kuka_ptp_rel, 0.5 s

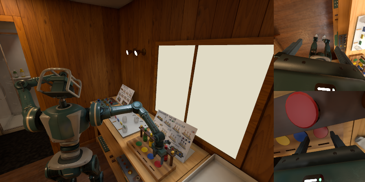R joints 112 79 92 81 -98 -67 -94, -165 -658 85, 0 0 -100, -90 -43 0, 70. L joints 136 30 -104 94 -50 98 -118, 400 116 435, 0 0 -100, 0 -100 0, 110. Torso joints 466. Base. Camera -834 -391 893, 93 -15 -34, -16 -99 0

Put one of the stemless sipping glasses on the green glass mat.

R: PTP_REL {A1 -0.65, A2 -19.48, A3 -0.93, A4 22.77, A5 3.44, A6 -1.11, A7 -4.25}
L: PTP_REL {A1 0.06, A2 -0.03, A3 0.03, A4 0.05, A5 0.04, A6 0.01, A7 0.08}
